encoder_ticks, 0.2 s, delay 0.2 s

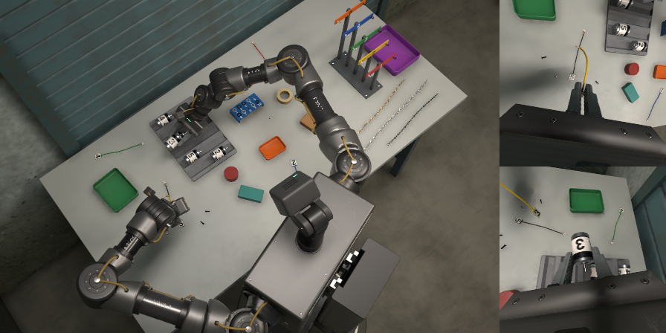R joints 92 38 -106 87 -32 12 -124, 656 -155 145, 30 62 -73, 95 -13 28, 35. L joints 102 23 -100 120 -64 -9 -22, 490 65 177, 23 -31 -92, -48 -86 16, 7. Torso joints 727. Base. Camera -69 370 1819, 25 -32 -92, -83 -56 -3
3089,2482,843,3042,1679,2180,639,35,3205,2313,910,3411,1323,1946,1800,7,727,0,0,2048

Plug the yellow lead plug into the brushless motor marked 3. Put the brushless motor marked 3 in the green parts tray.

3119,2415,843,3039,1667,2127,621,0,3169,2372,926,3359,1357,1882,2034,0,727,0,0,2048
